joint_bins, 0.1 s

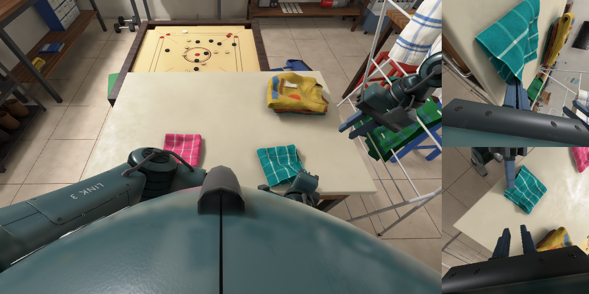R joints 67 74 -75 102 -83 70 -128, 441 -335 941, 9 32 -94, 45 83 33, 22. L joints 51 -15 -112 76 -7 -68 6, 370 -239 813, 73 -42 -53, 46 -27 85, 2. Torso joints 436. Base. Head 0 55. Camera 101 0 1353, 57 0 -82, 0 -100 0

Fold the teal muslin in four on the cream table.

128 128 128 128 128 128 128 52 128 128 128 128 128 128 128 41 128 128 128 128 128 128
